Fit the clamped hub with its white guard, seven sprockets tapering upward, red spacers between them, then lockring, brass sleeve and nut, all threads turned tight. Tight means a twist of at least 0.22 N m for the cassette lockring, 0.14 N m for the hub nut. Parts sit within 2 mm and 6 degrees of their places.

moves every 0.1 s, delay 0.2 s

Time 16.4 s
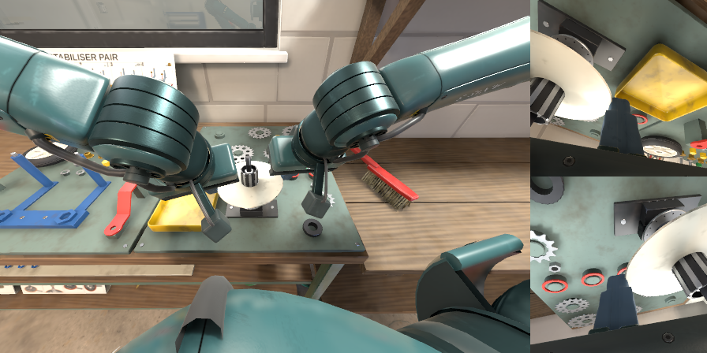C542 R511566323479585549403490477000e595502305 L476566314493585552404510472000e413488267 E486542

R503497502 L494496501
R505494506 L489493504
R502489518 L484489514
R495486530 L481486526
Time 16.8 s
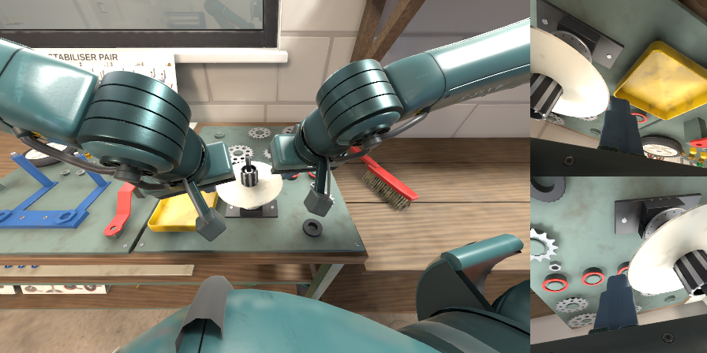C542 R512565324478585548404489476000e596503305 L474565314494585553404510473000e412488266 E486542

R487488542499500500500 L478488538499500500500
R481493548498499500500e480499514 L477493546498501499500e489514505
R478498551497499500500e474500517 L478499551497501499500e494515511
R476502551497499500500e471503519 L479502551497501499500e498517516
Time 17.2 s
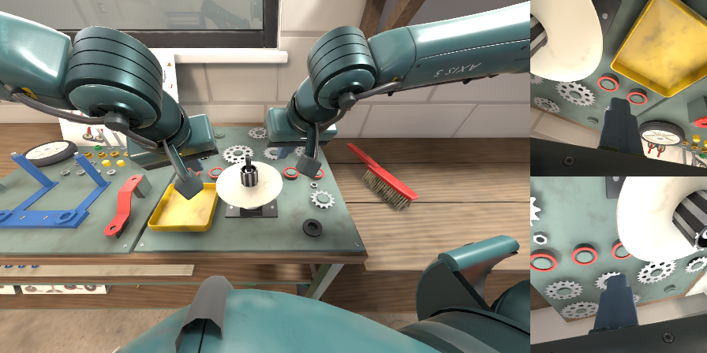C542 R508560338478585547404489476000e596504306 L466560326495585552404511473000e405492265 E486542

R476506550497499500500 L480506551498501499500e501519519
R475508550497499500500 L481508551498501498500e504520521
R475511549497499500500 L482511551498501499500
R474513549498499500500 L482512551498500499500
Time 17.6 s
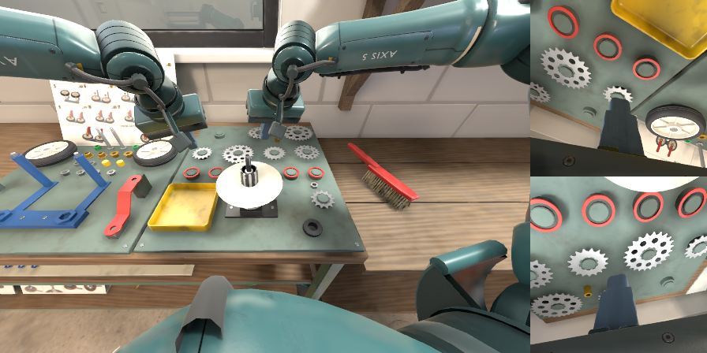C542 R498561359478588543404488475000e585505314 L457561348497588548404511474000e403499271 E486542

R475515548498499500500 L482515551498500499500
R475516547498499500500 L482516550498501498500
R476518546498499500500 L483518547
R479519543 L485518543499501499500
